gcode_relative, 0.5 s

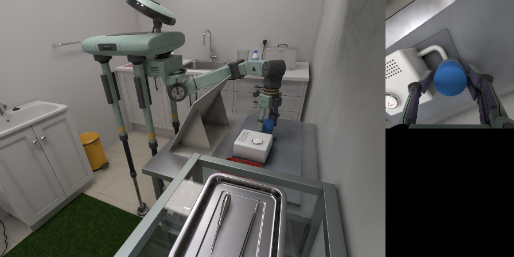R 739 -100 100, 0 0 -100, 50 87 0, 70. Base. Camera 816 -965 544, -41 78 -48, 90 43 -6

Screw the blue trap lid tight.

G91 G1 X-0.2 Y-0.3 Z-0.2 A0.2 B0.0 C56.2 S70.0
